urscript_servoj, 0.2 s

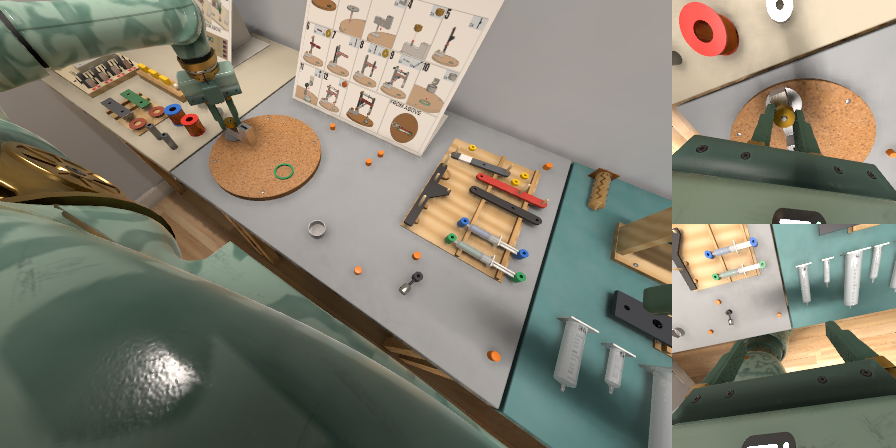R joints 126 58 -75 134 -106 132 -146, 347 -222 255, 0 0 -100, 0 -100 0, 110. L joints 30 90 -23 101 119 -98 -82, 427 528 52, 1 0 -100, 84 -55 1, 26. Torso joints 205. Base. Head 34 63. Camera 180 36 437, 37 26 -89, 57 -82 0
servoj([2.1967, 1.0104, -1.3131, 2.3437, -1.8525, 2.2992, -2.5497]) # right
rq_move(0) # right
servoj([0.5198, 1.5759, -0.3997, 1.7622, 2.0707, -1.7146, -1.4339]) # left
rq_move(195) # left
set_torso([0.205])
set_base([0.000, 0.000, 0.0000])
set_head([0.6008, 1.1001])

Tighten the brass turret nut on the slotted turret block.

servoj([2.1969, 1.0106, -1.3122, 2.3448, -1.8517, 2.2992, -2.5487]) # right
servoj([0.5175, 1.5829, -0.4024, 1.7638, 2.0738, -1.7071, -1.4996]) # left
rq_move(255) # left
set_base([0.000, 0.000, 0.0001])
set_head([0.5985, 1.0990])
